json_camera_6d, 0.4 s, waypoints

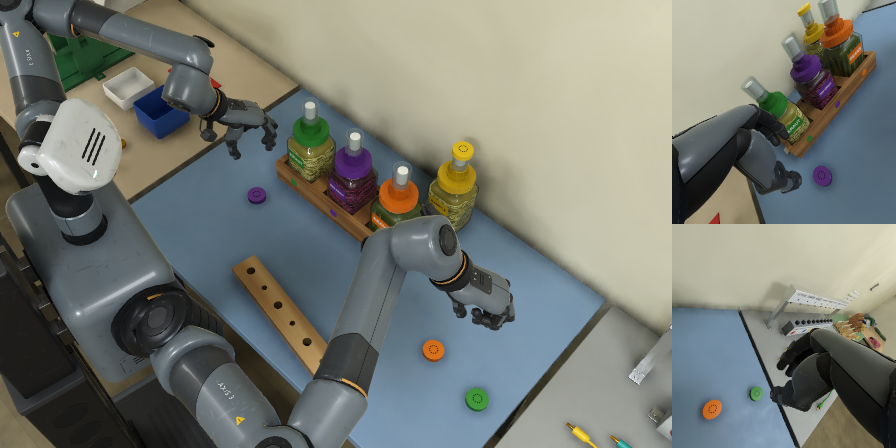R 225 143 1085, -3 60 80, 99 14 -7, 26, tips 17 26 124, 25 68 124, 6 68 125, -13 40 66. L -176 -159 1407, 0 59 81, -88 38 -28, 52, tips 17 -12 123, 27 -81 125, 6 -81 125, -13 -40 66. Base. Camera 1207, 1 -59 -81
{"right": {"position": [0.225, 0.143, 1.085], "rotation": [0.151, -0.791, 0.593, 0.988, 0.136, -0.070], "gripper": 0.026, "thumb": [0.017, 0.026, 0.124], "index": [0.025, 0.068, 0.124], "middle": [0.006, 0.068, 0.125], "ring": [-0.013, 0.040, 0.066]}, "left": {"position": [-0.176, -0.159, 1.407], "rotation": [0.472, 0.714, -0.517, -0.881, 0.381, -0.279], "gripper": 0.052, "thumb": [0.017, -0.012, 0.123], "index": [0.027, -0.081, 0.125], "middle": [0.006, -0.081, 0.125], "ring": [-0.013, -0.040, 0.066]}, "base": [0.000, 0.000, 0.000]}

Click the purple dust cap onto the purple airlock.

{"right": {"position": [0.225, 0.143, 1.085], "rotation": [0.151, -0.790, 0.594, 0.988, 0.136, -0.070], "gripper": 0.026, "thumb": [0.016, 0.025, 0.124], "index": [0.025, 0.067, 0.124], "middle": [0.006, 0.068, 0.125], "ring": [-0.013, 0.041, 0.066]}, "left": {"position": [-0.186, -0.100, 1.479], "rotation": [0.227, 0.786, -0.575, -0.974, 0.182, -0.136], "gripper": 0.052, "thumb": [0.017, -0.012, 0.123], "index": [0.026, -0.081, 0.125], "middle": [0.006, -0.081, 0.125], "ring": [-0.013, -0.040, 0.067]}, "base": [0.000, 0.000, 0.000]}
